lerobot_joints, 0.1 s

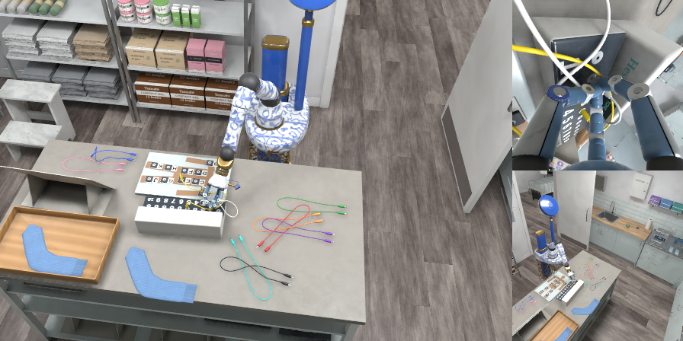R joints 21 37 1 107 -8 -11 7, 655 -210 75, 69 -22 -69, 65 -24 73, 0, tips 0 -2 141, 10 3 145, -10 3 145. Torso joints 531. Base. Camera 1872 105 1796, -64 -6 -76, -11 99 1
{"j1.pos": 21.2, "j2.pos": 36.9, "j3.pos": 1.2, "j4.pos": 107.5, "j5.pos": -8.2, "j6.pos": -10.9, "j7.pos": 7.5, "grip.pos": 0, "thumb_x.pos": 0.0, "thumb_y.pos": -1.9, "thumb_z.pos": 141.4, "index_x.pos": 9.8, "index_y.pos": 2.7, "index_z.pos": 144.8, "middle_x.pos": -9.8, "middle_y.pos": 3.3, "middle_z.pos": 144.5, "t1.pos": 531.1, "forward.pos": 0.0, "left.pos": 0.0, "turn_left.pos": 0.0}

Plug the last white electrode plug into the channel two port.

{"j1.pos": 21.1, "j2.pos": 38.0, "j3.pos": 1.0, "j4.pos": 107.2, "j5.pos": -8.2, "j6.pos": -11.0, "j7.pos": 7.4, "grip.pos": 18, "thumb_x.pos": 0.0, "thumb_y.pos": 13.3, "thumb_z.pos": 130.1, "index_x.pos": -21.2, "index_y.pos": -12.1, "index_z.pos": 118.6, "middle_x.pos": 20.2, "middle_y.pos": -11.8, "middle_z.pos": 119.3, "t1.pos": 530.6, "forward.pos": 0.2, "left.pos": 0.0, "turn_left.pos": 0.0}
